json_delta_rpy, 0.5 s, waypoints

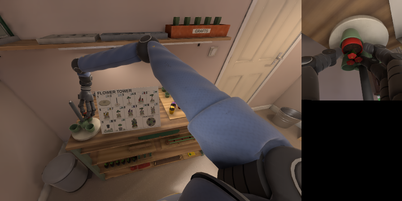R 802 167 91, -35 30 -89, -79 -61 10, 37, tips 0 -31 177, 15 31 179, -15 25 177. Base. Head -25 39. Camera 135 -39 647, 70 -33 -63, -42 -91 0

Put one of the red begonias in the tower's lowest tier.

{"arm": {"position": {"x": 0.1, "y": 0.0, "z": -0.1}, "grip": 0.33, "thumb": {"thumb_x": 0.0, "thumb_y": -5.6, "thumb_z": 0.0}, "index": {"index_x": 0.0, "index_y": 4.1, "index_z": 0.0}, "middle": {"middle_x": 0.0, "middle_y": 9.9, "middle_z": 0.0}}, "head": {"pan": 0.1, "tilt": 0.0}}
